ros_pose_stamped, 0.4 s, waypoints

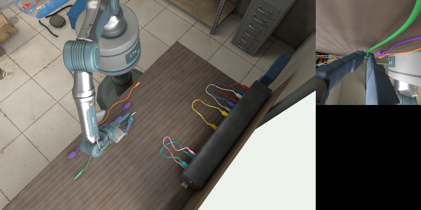R 355 -363 35, 7 87 -50, -97 17 16, 11. Base. Camera 658 -609 1067, -18 34 -92, 87 50 1
pose: {position: {x: 0.3548, y: -0.3627, z: 0.0345}, orientation: {x: -0.525, y: 0.687, z: 0.372, w: 0.337}}
gripper: {position: 0.0114}
base: {forward: 0.0000, left: 0.0000, turn_left: 0.000}

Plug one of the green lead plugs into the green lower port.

pose: {position: {x: 0.4009, y: -0.3445, z: 0.0580}, orientation: {x: -0.341, y: 0.794, z: 0.272, w: 0.424}}
gripper: {position: 0.0078}
base: {forward: 0.0001, left: 0.0000, turn_left: 0.000}
